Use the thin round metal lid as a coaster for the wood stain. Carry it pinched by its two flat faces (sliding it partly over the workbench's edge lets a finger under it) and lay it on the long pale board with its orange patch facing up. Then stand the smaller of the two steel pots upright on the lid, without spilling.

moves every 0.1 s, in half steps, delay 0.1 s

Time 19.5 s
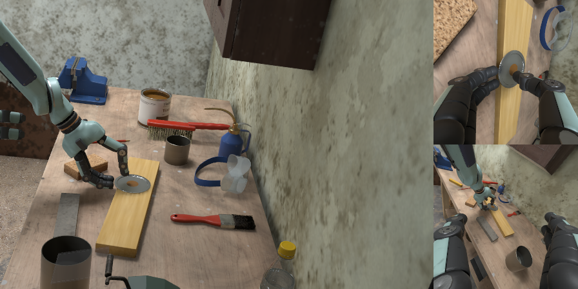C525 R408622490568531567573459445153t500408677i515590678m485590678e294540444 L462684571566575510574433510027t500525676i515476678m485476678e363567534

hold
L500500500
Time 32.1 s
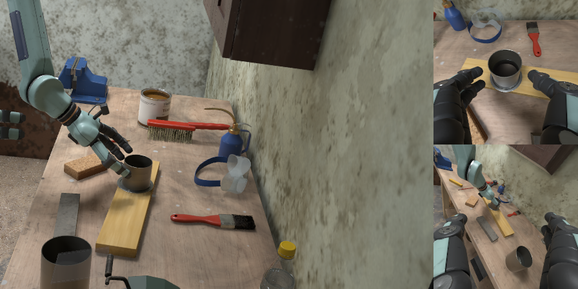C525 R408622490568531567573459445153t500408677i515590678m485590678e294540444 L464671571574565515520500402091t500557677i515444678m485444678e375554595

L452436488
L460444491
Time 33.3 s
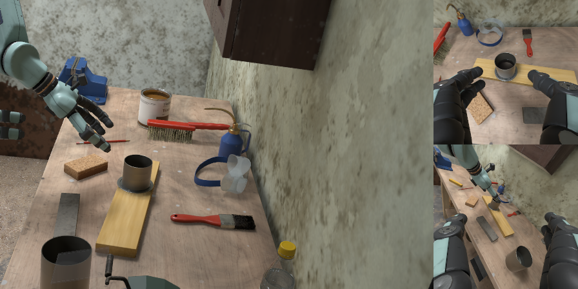C525 R408622490568531567573459445153t500408677i515590678m485590678e294540444 L451654568574565515520500402091t500557677i515444678m485444678e358544600

hold
hold
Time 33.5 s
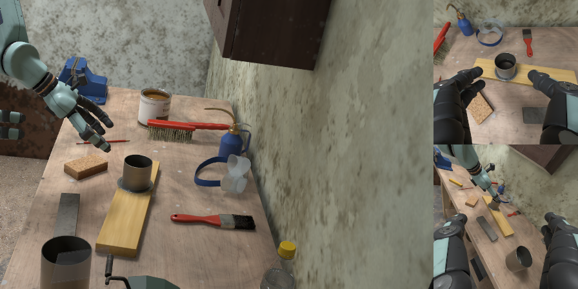C525 R408622490568531567573459445153t500408677i515590678m485590678e294540444 L451654568574565515520500402091t500557677i515444678m485444678e358544600

done
